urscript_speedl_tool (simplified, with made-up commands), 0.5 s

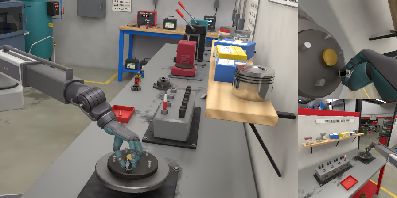R -35 534 918, 6 92 -39, 99 -11 -11, 18, tips 15 36 122, 22 66 123, 4 72 123, -12 73 120, -28 75 107. Camera 660, 2 33 95, 100 -6 0

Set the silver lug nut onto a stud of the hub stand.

speedl(in_tool([-0.004, 0.001, -0.009, 0.12, -0.04, 0.30]), a=5)
rq_move(246)
set_thumb([0.000, 0.000, 0.000])
set_index([0.000, 0.000, 0.000])
set_middle([0.000, 0.000, 0.000])
set_ring([0.000, 0.000, 0.000])
set_little([0.000, 0.000, 0.000])
